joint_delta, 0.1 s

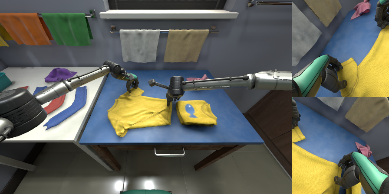R joints 111 36 -118 102 51 -67 103, 582 -134 775, 1 2 -100, 93 -37 0, 32, tips 15 23 125, 21 70 125, 4 70 125, -13 71 122, -28 73 109. L joints 86 26 -81 63 76 -48 0, 691 83 773, -1 1 -100, -81 59 1, 36, tips 15 -21 124, 21 -72 126, 4 -73 125, -13 -73 122, -28 -75 109. Torso joints 173. Base. Head 0 33. Camera 183 0 1217, 70 0 -71, 0 -100 0

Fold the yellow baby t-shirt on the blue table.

R492503498499486521492501t500500500i500500500m500500500r500500500l500500500 L493490507476520504456501t500500500i500500500m500499500r500500500l500500500 B500500500
